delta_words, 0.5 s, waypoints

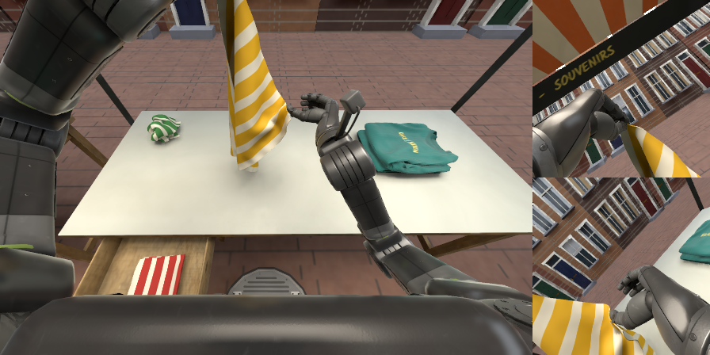R 81 255 409, -68 15 72, 72 0 69, 41, tips 15 19 124, 21 75 126, 4 75 125, -12 75 121, -28 77 109. L -67 34 449, 22 50 84, -12 86 -49, 0, tips 12 -42 124, 22 -48 125, 2 -47 125, -13 -47 122, -27 -49 109. Base. Head 0 54. Camera 1445, 0 81 58, 100 0 0

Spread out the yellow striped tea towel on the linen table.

R right 20 down 35 near 25 tipaway 2 ccw 7 tipleft 3 close 1t500500500i500500500m500501500r500499501l500500500 L right 1 up 1 tipaway 0t507470485i497518492m503509495l500500500 B500500500 E499500
